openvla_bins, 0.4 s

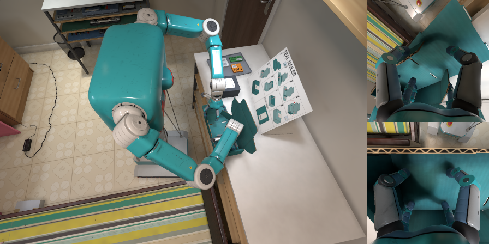R 239 125 1057, 1 46 89, 55 -75 37, 93, tips 0 -53 123, 53 0 123, 0 53 123, -53 0 123. L 185 -49 1113, 4 66 75, -16 -74 65, 87, tips 0 54 123, 53 0 123, 0 -47 123, -73 0 123. Base. Camera 1014, -1 -46 -89

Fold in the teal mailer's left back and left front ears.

128 128 128 128 128 128 188 128 128 128 128 128 128 128 128 128 128 128 128 132 129 128 127 127 125 148 128 122 128 128 128 128 128 128 128 128 128 128 128 128 128
